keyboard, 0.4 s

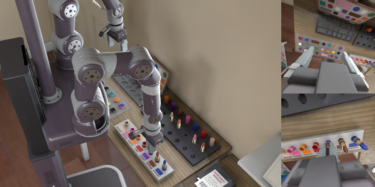R 38 1200 863, -1 100 -1, 58 0 -81, 13. L -118 1006 1310, 1 100 0, 64 0 -77, 94. Base. Camera 1260, 0 71 71, 100 1 0

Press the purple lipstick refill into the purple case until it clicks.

R> d1 r12 z17
